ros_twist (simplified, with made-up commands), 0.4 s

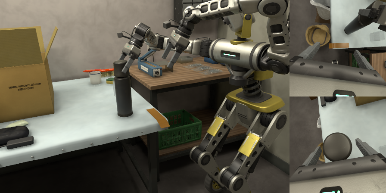R 572 -251 250, 60 -6 -80, -9 -100 0, 110. L 434 -48 300, 40 -29 -87, -35 -93 15, 110. Camera 974 788 500, -42 -84 -34, -88 46 -5

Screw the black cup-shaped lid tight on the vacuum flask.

right_twist: {linear: {x: -0.003, y: -0.001, z: 0.011}, angular: {x: 0.07, y: 0.72, z: 0.01}}
right_gripper: {position: 0.110}
left_twist: {linear: {x: 0.043, y: -0.061, z: -0.087}, angular: {x: -0.22, y: -0.45, z: -0.32}}
left_gripper: {position: 0.110}
